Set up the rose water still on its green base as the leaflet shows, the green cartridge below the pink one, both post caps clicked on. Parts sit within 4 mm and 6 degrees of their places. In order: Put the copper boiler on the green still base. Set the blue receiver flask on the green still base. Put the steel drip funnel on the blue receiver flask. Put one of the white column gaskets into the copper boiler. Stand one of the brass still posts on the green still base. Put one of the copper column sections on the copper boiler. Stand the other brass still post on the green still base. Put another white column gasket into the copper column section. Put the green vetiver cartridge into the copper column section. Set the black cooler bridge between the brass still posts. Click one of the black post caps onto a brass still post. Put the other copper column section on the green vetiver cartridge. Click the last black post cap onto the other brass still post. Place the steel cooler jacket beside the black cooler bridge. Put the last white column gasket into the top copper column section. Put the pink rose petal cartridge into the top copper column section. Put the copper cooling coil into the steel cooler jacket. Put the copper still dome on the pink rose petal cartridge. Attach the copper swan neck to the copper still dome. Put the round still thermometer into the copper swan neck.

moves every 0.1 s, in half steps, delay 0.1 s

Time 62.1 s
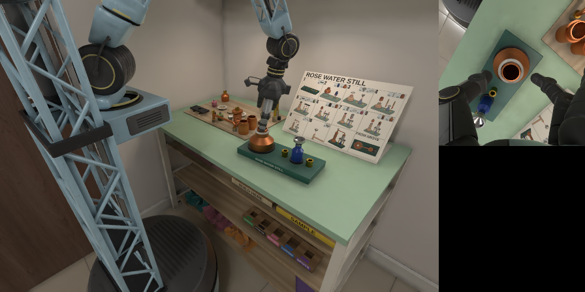C531 R541595456484599503524501597071t500452676i530624658m500546678r470625657e493431427

R520478551500534503500t500512500m500488500
R518484547502538501500t500512500m500488500
R515486540503540502500t500512500m500488500
R513490537503540502500t500502500m500498500
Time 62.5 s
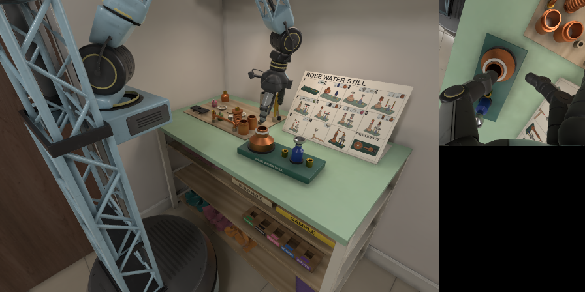C531 R545591465484598507544501590047t500463676i530624657m500534678r470625657e493431431

R514492535503540502500t500505499i500497503m500494499r500498502
R513492537504540501500t500502500i500501500m500498500r500500499
R513492534504540501500t500505500m500495500
R513492534503540500500t500501500m500501500r500501499
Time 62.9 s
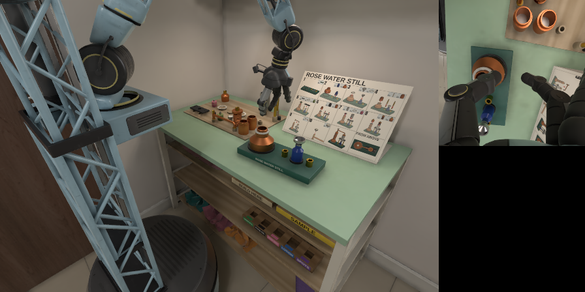C531 R548589473485598513568500574034t500469676i530624658m500527678r470624658e492431434

R514492535502540501500t500503499i500499500m500496499r500502498
R513492537504538501500t500501500i500501499m500499500r500504496
R512494535504538501500i500501499r500503497
R513494534503540500500t500504499i500501499m500495499r500502498
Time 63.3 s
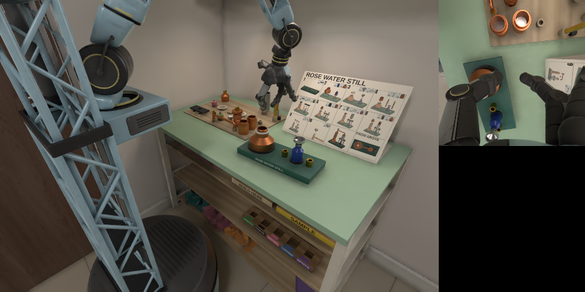C531 R550588480489598519585499552029t500472675i530621660m500524677r470621660e491430437

R513494537503540500500t500506499i500496504m500492498r500497502
R512494538503540500500t500501500i500503497m500500501r500504496
R513494534504540498500r500503497
R512494535504540498500t500498501
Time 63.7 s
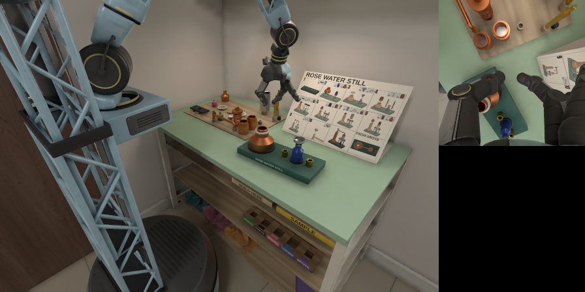C531 R553586487495597523597499526020t500476675i530619662m500519677r470616665e490430441

R512494535504538498500r500504497
R513494537503538500500m500501500
R513494537504540498500
R512496538502540497500r500505496
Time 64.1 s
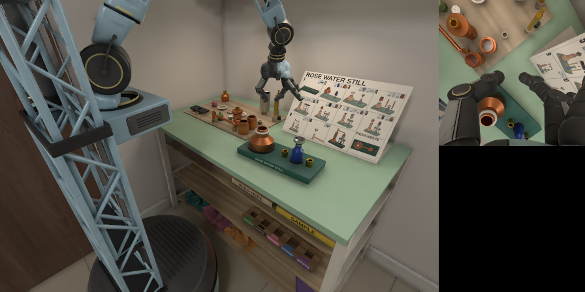C531 R556585495503597526600498499026t500474676i530625657m500523678r470618663e487429446

R510496537502540497500r500505495
R512496538502540497500r500504496
R513496537502540497500
R513496537502538497500
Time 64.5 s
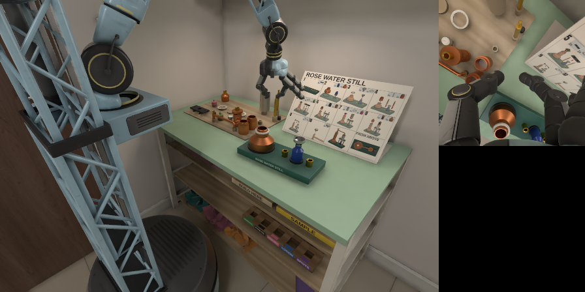C531 R559584502512596526595497470027t500474676i530625657m500524678r470623658e484429453

R512496538502538497500
R512496538501540496500
R512496538501540496500
R512498541500540497500
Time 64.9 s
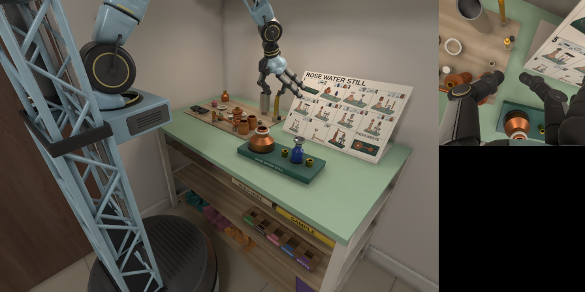C531 R562583510520595523584496445027t500474676i530625657m500524678r470625657e479430463

R514498539500540497500
R514496542501540496500
R514496542501540496500
R517498544499536494500
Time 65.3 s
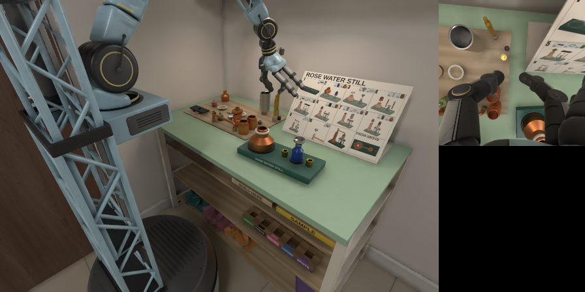C531 R564583518527595517565495424027t500474676i530625657m500524678r470625657e472433478

R518498550498532496500
R514498542500522497500
R508498523500512497500
hold
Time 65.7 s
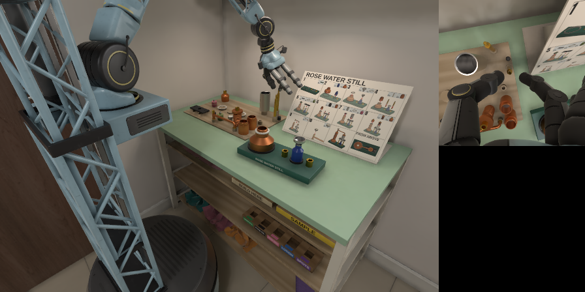C531 R568582527532594511546495411027t500474676i530625657m500524678r470625657e464439493

hold
hold
R500520493500498500500
R503542490
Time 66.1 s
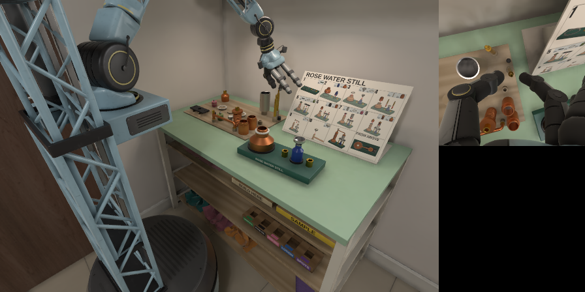C531 R568582528533594510545494411027t500474676i530625657m500524678r470625657e463440494

R503558490
R501558496
R498552499
R500546500
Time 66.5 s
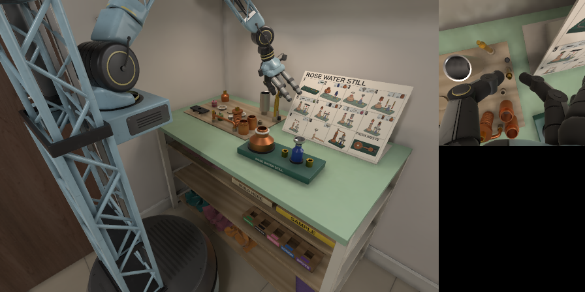C531 R569592526533594510545494411027t500474676i530625657m500524678r470625657e469444495

R501538498
R498528499
R500514500
R500506500
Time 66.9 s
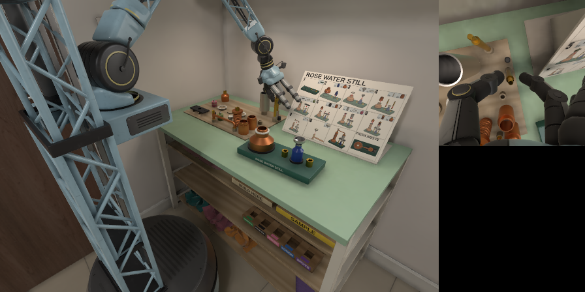C531 R568600526533594510545494411027t500474676i530625657m500524678r470625657e473448497

hold
hold
hold
Rt500503500m500496500
Rt500505500m500494500
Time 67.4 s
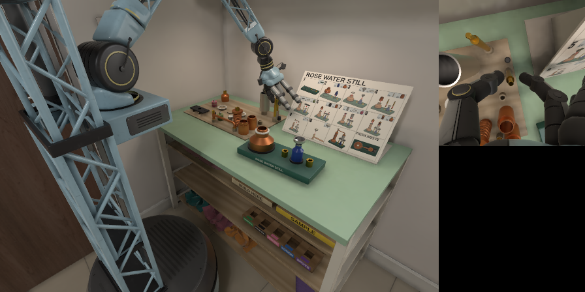C531 R569601526533594511545494411027t500474676i530625657m500524678r470625657e474448497

hold
Rt500505500m500494500
Rt500505500m500494500
Rt500505500m500494500
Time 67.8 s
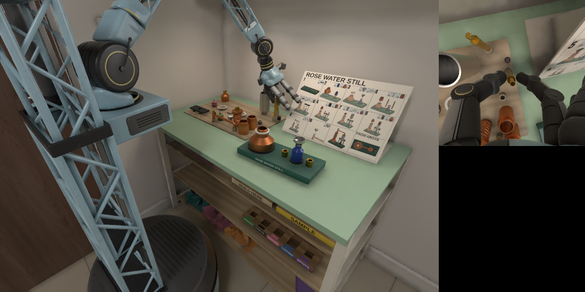C531 R569601526533594511545494411015t500479676i530625657m500517678r470625657e474448497

Rt500505500m500494499
Rt500501499i500499501m500496498r500499501
Rt500504498i500495505m500492496r500495505
Rt500505497i500493506m500490495r500493506
R500496500t500506498i500493506r500493506
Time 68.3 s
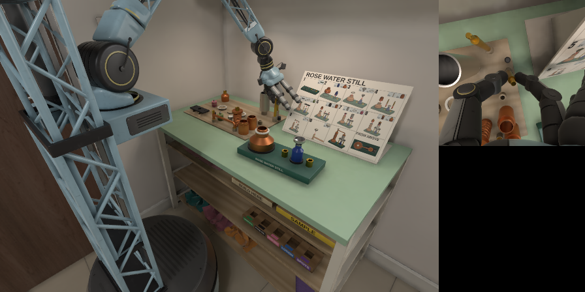C531 R568601526533594511545494411010t500481676i530624658m500514678r470624658e474448497

R500492500i500492506m500491497r500492506
R500486500i500492506r500492506
R500482497i500492506r500492506
R501476498i500492505r500492505
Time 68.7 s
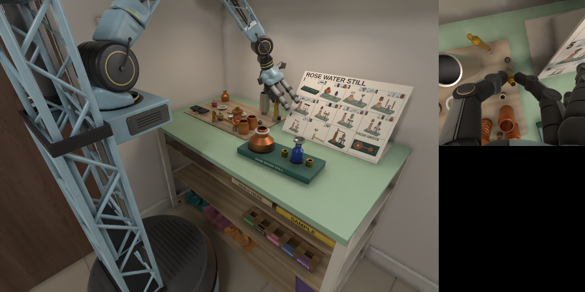C531 R568599526533594511545494411009t500481676i530614665m500514678r470614665e473447496

R500470500i500492505r500492505
R502464501i500493504r500493504
R499458502i500493504r500493504
R500466500
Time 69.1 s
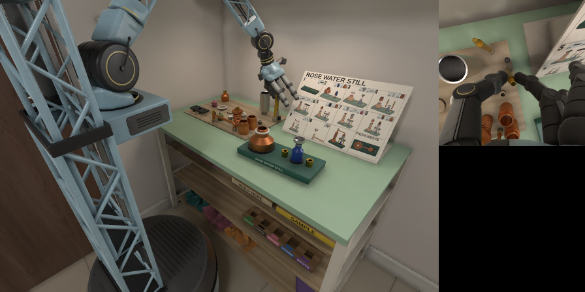C531 R568594526533594511545494411009t500481676i530605671m500514678r470605672e470445495

R500480500t500506498i500495503r500495502
hold
Ri500497501r500497501
Ri500499500r500496502
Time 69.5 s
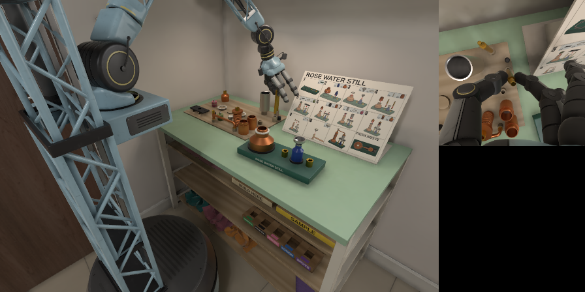C531 R568589526533594511545494411009t500481676i530599675m500514678r470598675e468443495

R499500494500498500500
R496496475500494500500i500498501
R492490450500490500500
R490486429502480501500e525462427
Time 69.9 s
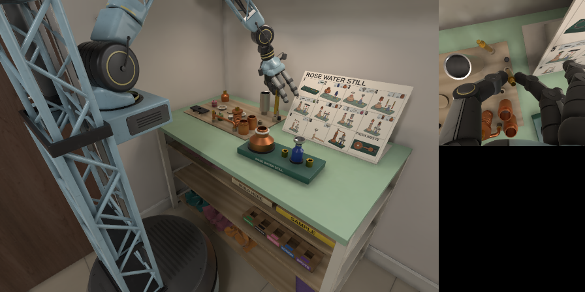C531 R568589525533594511547494412009t500481676i530598675m500514678r470595676e468442493

R489488419502470501500e530460413
R492490415500464500500e532462410
R492488418500462500500e530466411
R492488418499462502500e528472417
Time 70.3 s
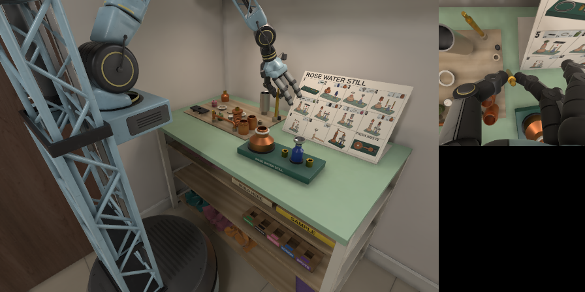C531 R566587509531594517562494422009t500481676i530596676m500514678r470594677e473434477

R494492419499462502500e523478423
R494492422500462500500e523482423
R495494425500464500500e524486421
R495492425500464500500e523486420
